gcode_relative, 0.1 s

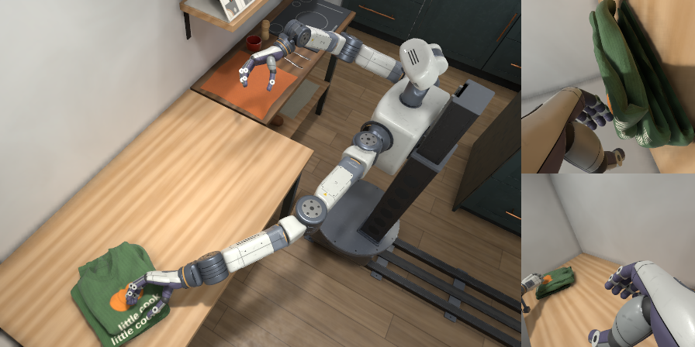R 445 371 1112, -43 70 -57, 79 59 13, 62, tips 15 8 124, 21 86 125, 4 85 125, -13 86 122, -28 88 109. L 250 1054 888, -8 91 -41, -99 -12 -7, 42, tips 15 -18 124, 21 -75 125, 4 -75 125, -12 -77 122, -28 -79 109. Base. Camera -101 1078 1917, 32 -46 -83, -76 -65 7

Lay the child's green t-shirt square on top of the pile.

T1 G91 G1 X0.0 Y0.0 Z0.0 A0.0 B0.0 C0.0 S62.7
T2 G91 G1 X0.0 Y1.1 Z-3.8 A0.0 B0.0 C0.0 S42.5
